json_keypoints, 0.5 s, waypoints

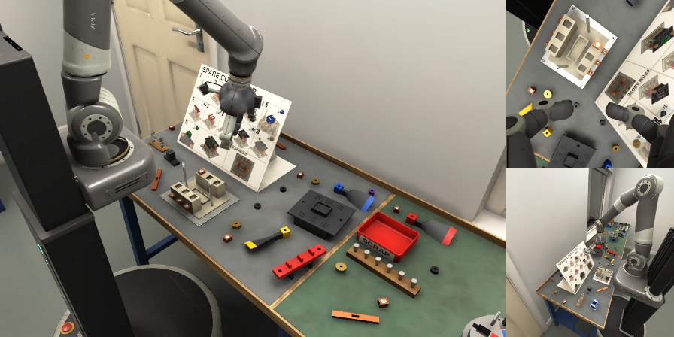R 379 -119 205, -11 12 -99, 82 57 -3, 42, tips 0 -34 158, 30 125 157, 0 31 160, -30 124 157. Base. Camera -212 -896 831, 52 61 -60, 75 -66 -1
{"arm": {"points": [392.2, -133.7, 323.1, 353.2, -136.9, 205.5, 404.1, -101.7, 204.0], "thumb": [0.0, -33.8, 157.7], "index": [30.3, 124.8, 156.9], "middle": [0.0, 31.5, 160.1], "ring": [-30.3, 124.4, 157.3]}, "base": [0.0, 0.0, 0.000]}

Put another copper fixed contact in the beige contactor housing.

{"arm": {"points": [425.1, -251.7, 332.6, 397.8, -223.3, 215.1, 458.4, -235.7, 214.4], "thumb": [0.0, -33.7, 157.8], "index": [30.3, 123.9, 156.9], "middle": [0.0, 31.6, 160.0], "ring": [-30.3, 123.5, 157.5]}, "base": [0.0, 0.0, -0.001]}
